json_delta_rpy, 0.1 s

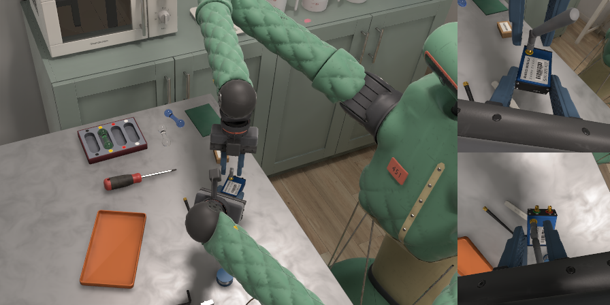R 530 -270 138, 8 11 -99, -77 63 1, 28. L 560 -231 103, -70 -51 -50, -58 81 -1, 45. Camera 1140 473 1164, -44 -55 -71, -81 58 6

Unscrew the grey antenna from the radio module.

{"right": {"position": {"x": -0.6, "y": 0.8, "z": 16.3}, "rotation": {"roll": -1.0, "pitch": 1.1, "yaw": -9.0}}, "left": {"position": {"x": 0.0, "y": -0.1, "z": 0.0}, "grip": 0.32}}
